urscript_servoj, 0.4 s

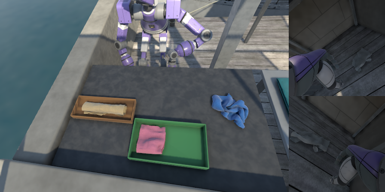R joints 45 25 -59 59 -25 -27 84, 377 -180 245, -9 0 -100, 100 1 -9, 40, tips 15 19 124, 21 74 126, 4 74 126, -13 75 122. L joints 69 60 -66 126 25 -71 68, 418 191 544, -20 0 -98, -98 0 20, 39, tips 15 -20 124, 21 -74 125, 4 -74 125, -13 -74 122. Torso joints 202. Base. Camera 1300 208 1647, -51 -17 -85, -15 98 -11
servoj([0.7776, 0.4366, -1.0248, 1.0313, -0.4435, -0.4639, 1.4660]) # right
rq_move(149) # right
set_thumb([0.015, 0.019, 0.124]) # right
set_index([0.021, 0.074, 0.126]) # right
set_middle([0.004, 0.074, 0.126]) # right
set_ring([-0.013, 0.075, 0.122]) # right
servoj([1.1967, 1.0390, -1.1561, 2.1997, 0.4419, -1.2453, 1.1931]) # left
rq_move(151) # left
set_thumb([0.015, -0.020, 0.124]) # left
set_index([0.021, -0.074, 0.125]) # left
set_middle([0.004, -0.074, 0.125]) # left
set_ring([-0.013, -0.074, 0.122]) # left
set_torso([0.202])
set_base([0.000, 0.000, 0.0000])

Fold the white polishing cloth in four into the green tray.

servoj([0.7657, 0.4374, -0.9941, 1.0510, -0.4415, -0.4673, 1.4368]) # right
set_index([0.021, 0.073, 0.126]) # right
set_middle([0.004, 0.073, 0.126]) # right
set_ring([-0.013, 0.074, 0.122]) # right
servoj([1.1810, 1.0410, -1.1296, 2.2113, 0.4396, -1.2537, 1.1856]) # left
rq_move(150) # left
set_torso([0.193])
